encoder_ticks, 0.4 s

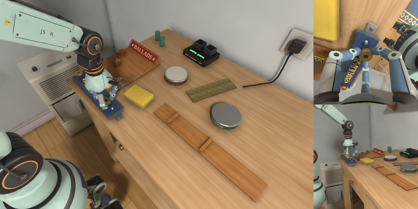R joints -13 -8 130 -3 50 -161, 297 64 1054, 0 -1 -100, -100 8 0, 28, tips 0 -22 146, 19 11 145, -19 11 145. Torso joints 277. Base. Camera 139 -393 1577, 43 46 -78, 73 -68 0
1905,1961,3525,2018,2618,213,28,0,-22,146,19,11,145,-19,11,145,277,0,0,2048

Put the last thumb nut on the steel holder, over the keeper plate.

1925,1965,3525,2025,2612,189,13,0,-12,141,6,4,139,-6,4,139,277,0,0,2048
